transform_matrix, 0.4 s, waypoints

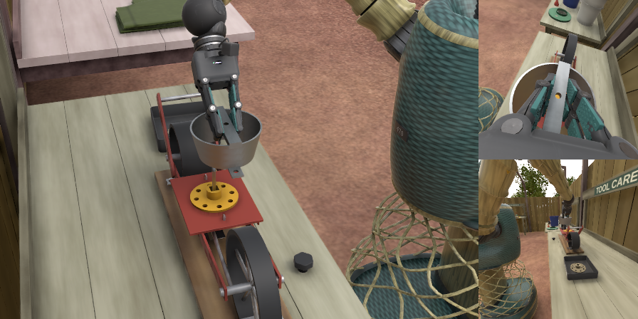R 641 127 276, -2 74 -67, 100 2 0, 22. Camera 857 1092 861, -20 -81 -55, -97 24 0
matrix: -0.016 1.000 -0.016 0.641 0.672 0.023 0.740 0.127 0.740 0.001 -0.673 0.276; gripper: 0.022

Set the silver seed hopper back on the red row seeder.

matrix: -0.021 1.000 -0.012 0.671 0.669 0.022 0.743 0.148 0.743 0.007 -0.669 0.233; gripper: 0.002
